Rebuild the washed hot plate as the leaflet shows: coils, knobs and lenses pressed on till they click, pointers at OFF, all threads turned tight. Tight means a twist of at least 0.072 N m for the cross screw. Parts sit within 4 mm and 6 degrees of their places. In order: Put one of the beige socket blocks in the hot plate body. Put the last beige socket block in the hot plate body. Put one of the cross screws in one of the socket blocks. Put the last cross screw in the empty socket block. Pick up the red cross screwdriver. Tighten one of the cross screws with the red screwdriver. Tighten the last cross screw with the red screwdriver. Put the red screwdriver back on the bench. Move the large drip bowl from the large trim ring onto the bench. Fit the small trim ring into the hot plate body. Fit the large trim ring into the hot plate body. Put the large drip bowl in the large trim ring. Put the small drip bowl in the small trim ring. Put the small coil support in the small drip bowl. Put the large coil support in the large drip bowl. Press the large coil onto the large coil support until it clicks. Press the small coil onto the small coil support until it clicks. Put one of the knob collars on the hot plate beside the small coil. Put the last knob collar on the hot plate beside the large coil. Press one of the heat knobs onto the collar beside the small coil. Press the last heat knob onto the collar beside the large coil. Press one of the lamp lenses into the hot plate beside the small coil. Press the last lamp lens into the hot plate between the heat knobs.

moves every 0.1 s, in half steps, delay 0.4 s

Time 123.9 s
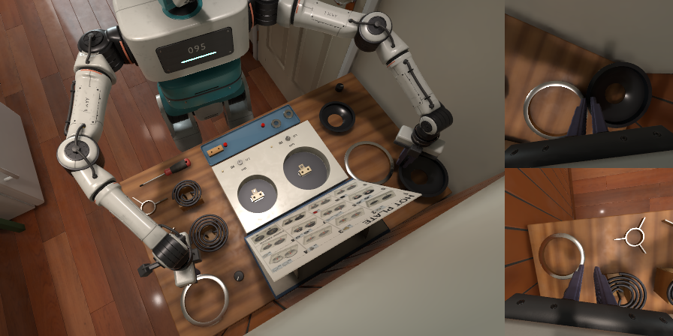C568 R457742262503600492474508596024e401657320 L632745352509599495585489448011e584658415

hold
hold
hold
hold
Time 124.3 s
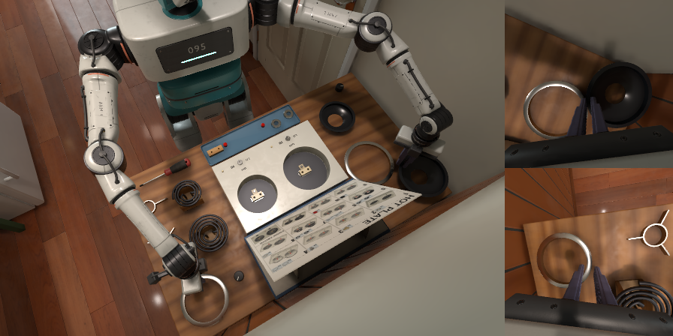C568 R459752258502600490476510596024e411666321 L632745352509599495585490448011e584658415

R498510498 L503508497
R496518499 L507520494
R498520500 L507528494
R500516500 L504526499500500500500
R500510500 L500516500
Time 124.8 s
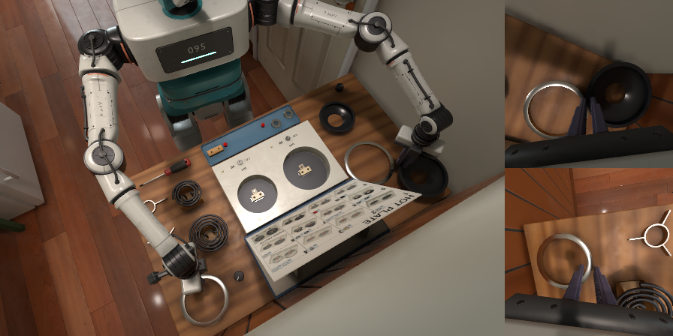C568 R458752258502599490476511596024e411666321 L632745352509599495585490449011e584658415

R500506500
hold
L502500500
R500500502500500500476 L502500500500500500510
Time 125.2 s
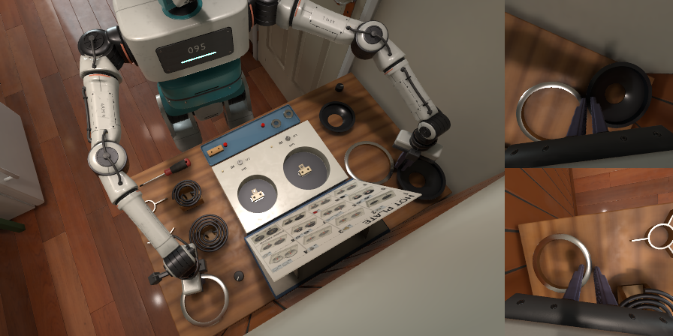C568 R458756257502599490476510596024e412668322 L633751351508600495585490448011e583662411

L500500500500500500505
hold
hold
hold
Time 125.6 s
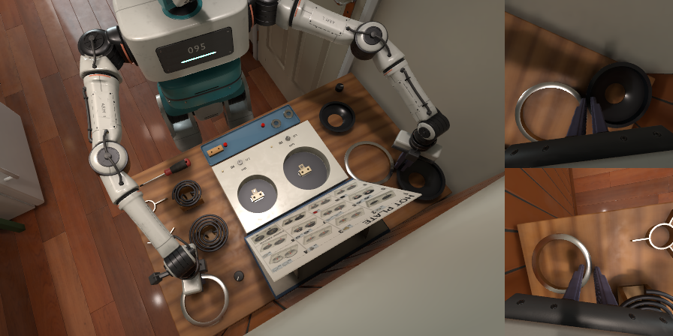C568 R458757258502599490476510596024e413669322 L633751351509600495585490448011e582662411

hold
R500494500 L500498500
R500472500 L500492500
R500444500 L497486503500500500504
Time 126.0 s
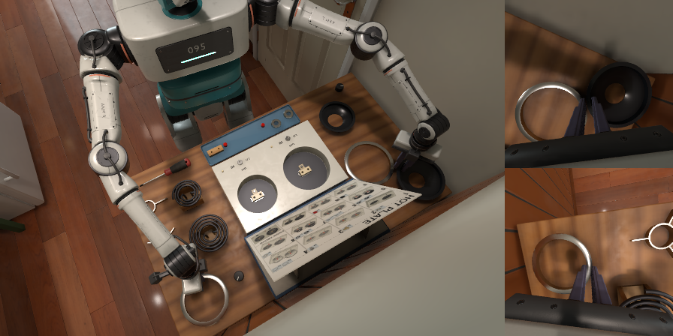C568 R458757258502599490476510596012e412669322 L633751351509599495585490449016e582662411

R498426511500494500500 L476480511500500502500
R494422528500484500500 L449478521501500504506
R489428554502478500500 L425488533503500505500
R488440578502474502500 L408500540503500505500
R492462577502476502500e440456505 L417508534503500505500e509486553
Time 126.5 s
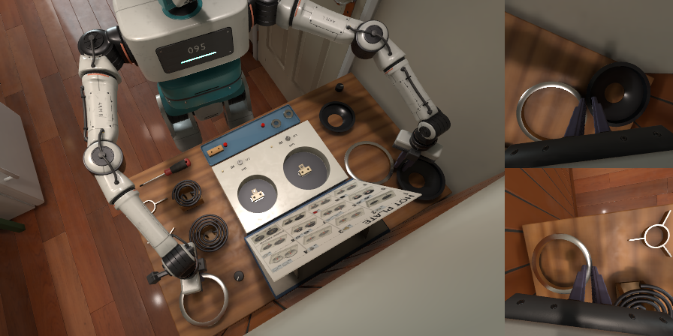C568 R458751258502599490476511596012e410665321 L632750351509599495585490448016e583661412

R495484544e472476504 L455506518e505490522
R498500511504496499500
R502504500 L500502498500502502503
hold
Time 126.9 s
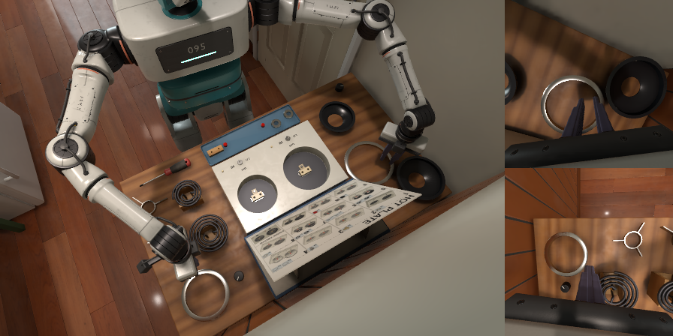C568 R456734271504599490459511591000e392651320 L615747359506600497585493448022e588655429

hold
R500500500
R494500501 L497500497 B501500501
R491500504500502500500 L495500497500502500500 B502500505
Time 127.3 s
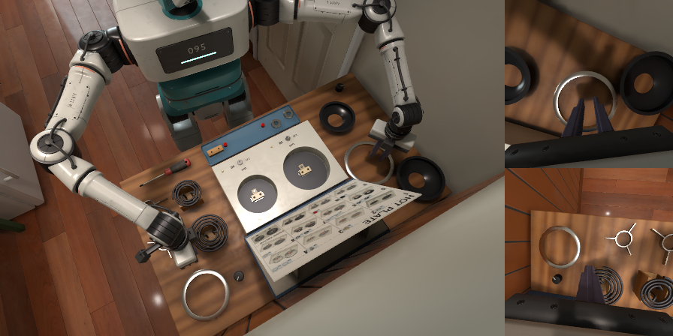C568 R455733274504600491456510589000e391651320 L612748360505600497585495448022e588655429

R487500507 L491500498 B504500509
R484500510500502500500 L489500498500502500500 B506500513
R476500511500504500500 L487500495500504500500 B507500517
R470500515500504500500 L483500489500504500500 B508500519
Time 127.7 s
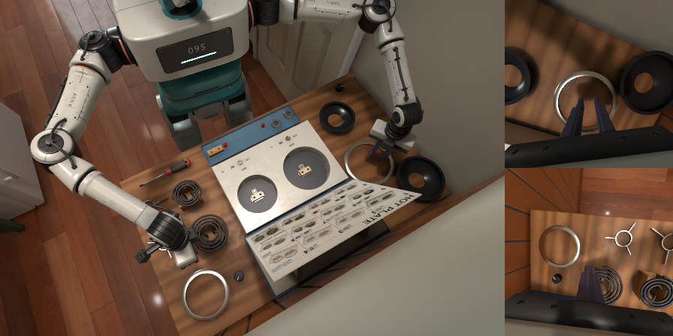C568 R455733274504600492456509589000e391651319 L612748360504600497585495448025e588655430

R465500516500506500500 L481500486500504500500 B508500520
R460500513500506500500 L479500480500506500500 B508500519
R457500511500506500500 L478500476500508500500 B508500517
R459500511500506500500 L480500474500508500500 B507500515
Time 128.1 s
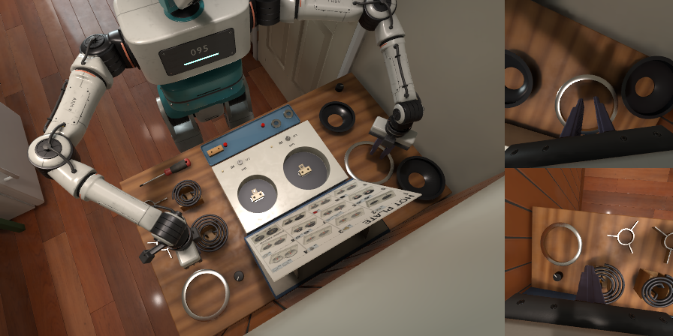C568 R458733274505600492454510588000e391650316 L613748363504600497586495449025e589655432

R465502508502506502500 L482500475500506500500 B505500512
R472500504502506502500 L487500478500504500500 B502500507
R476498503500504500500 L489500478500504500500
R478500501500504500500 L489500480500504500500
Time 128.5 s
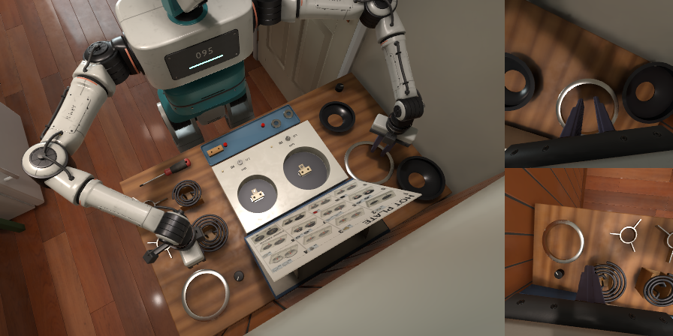C568 R460733274505599491453510588000e390650311 L614748365505600497587495450025e589655434

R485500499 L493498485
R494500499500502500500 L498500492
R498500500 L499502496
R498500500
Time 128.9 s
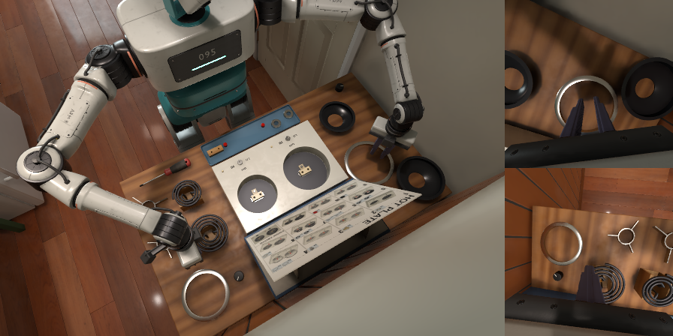C568 R458733274504600492454509589000e387649309 L613748362505600497586495449025e589655432

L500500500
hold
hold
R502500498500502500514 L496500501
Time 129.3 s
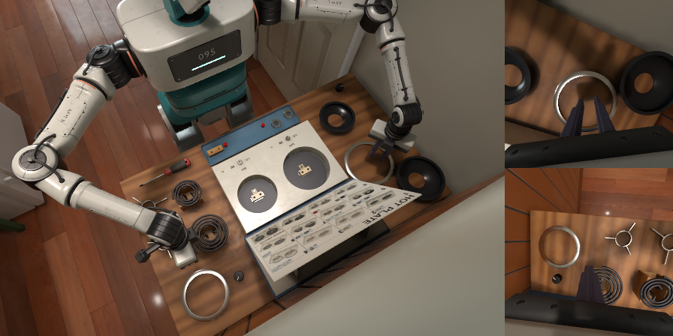C568 R455733274504600491456510589000e385650310 L612748360505600497585495448025e589655430

R507504486504516499500 L472506512500500502500
R517510474508534500524 L446512524503500503500
R526528460509546502500 L427516530503500503500
R532550450509550502500 L419516532503500505500
R526564458507540503500 L435514528
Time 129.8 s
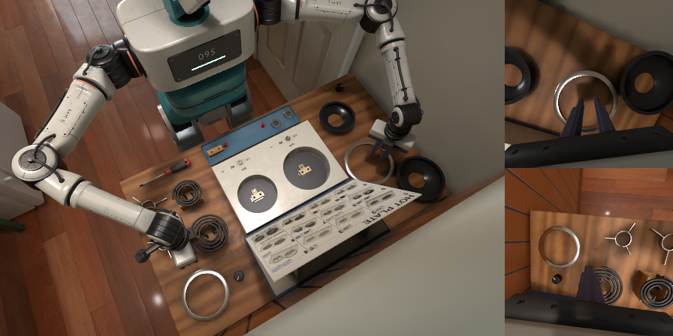C568 R455733274504600491457510590000e385650310 L611748360505600497585495448025e589655430

R516568472505528503500 L455510520503500503500
R507556486502518502500 L475506509
R503538495500510500500 L491502504
R500520498
